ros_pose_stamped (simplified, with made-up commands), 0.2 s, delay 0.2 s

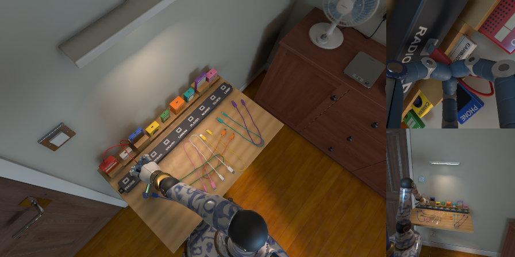R 572 54 70, 79 8 -60, 60 7 80, 0, tips 0 -7 131, 8 3 134, -8 3 134. Base. Camera 236 71 1052, 26 -29 -92, -73 -68 0
pose: {position: {x: 0.5721, y: 0.0539, z: 0.0705}, orientation: {x: 0.598, y: 0.666, z: 0.329, w: 0.300}}
gripper: {position: 0.0000}
thumb: {thumb_x: 0.0000, thumb_y: -0.0071, thumb_z: 0.1311}
index: {index_x: 0.0082, index_y: 0.0026, index_z: 0.1340}
middle: {middle_x: -0.0076, middle_y: 0.0028, middle_z: 0.1339}
base: {forward: 0.0000, left: 0.0000, turn_left: 0.000}

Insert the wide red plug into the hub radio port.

pose: {position: {x: 0.5713, y: 0.0547, z: 0.0640}, orientation: {x: 0.598, y: 0.666, z: 0.329, w: 0.300}}
gripper: {position: 0.0218}
thumb: {thumb_x: 0.0000, thumb_y: 0.0097, thumb_z: 0.1167}
index: {index_x: -0.0198, index_y: -0.0112, index_z: 0.1031}
middle: {middle_x: 0.0215, middle_y: -0.0120, middle_z: 0.1029}
